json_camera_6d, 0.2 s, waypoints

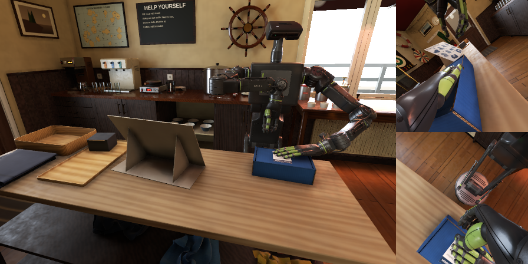R 342 -15 1009, -24 91 -33, 11 36 93, 19, tips 15 30 124, 21 64 125, 4 64 125, -13 65 122, -27 66 109. L 454 155 971, -38 84 38, 92 40 2, 31, tips 55 -104 74, 26 -145 96, 4 -156 99, -18 -147 96, -40 -123 86. Base. Camera 518, -1 -93 -36
{"right": {"position": [0.342, -0.015, 1.009], "rotation": [-0.965, -0.186, 0.186, 0.109, 0.361, 0.926], "gripper": 0.019, "thumb": [0.015, 0.030, 0.124], "index": [0.021, 0.064, 0.125], "middle": [0.004, 0.064, 0.125], "ring": [-0.013, 0.065, 0.122], "little": [-0.027, 0.066, 0.109]}, "left": {"position": [0.454, 0.155, 0.971], "rotation": [0.139, -0.358, 0.923, 0.916, 0.400, 0.017], "gripper": 0.031, "thumb": [0.055, -0.104, 0.074], "index": [0.026, -0.145, 0.096], "middle": [0.004, -0.156, 0.099], "ring": [-0.018, -0.147, 0.096], "little": [-0.040, -0.123, 0.086]}, "base": [0.000, 0.000, 0.000]}

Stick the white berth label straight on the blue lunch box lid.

{"right": {"position": [0.330, -0.032, 1.020], "rotation": [-0.948, -0.205, 0.242, 0.157, 0.358, 0.920], "gripper": 0.055, "thumb": [0.015, 0.006, 0.124], "index": [0.021, 0.088, 0.125], "middle": [0.004, 0.087, 0.125], "ring": [-0.013, 0.087, 0.122], "little": [-0.028, 0.089, 0.108]}, "left": {"position": [0.456, 0.135, 0.963], "rotation": [0.140, -0.363, 0.921, 0.923, 0.386, 0.012], "gripper": 0.030, "thumb": [0.056, -0.104, 0.075], "index": [0.027, -0.142, 0.098], "middle": [0.004, -0.153, 0.102], "ring": [-0.018, -0.144, 0.099], "little": [-0.040, -0.123, 0.084]}, "base": [0.000, 0.000, 0.000]}
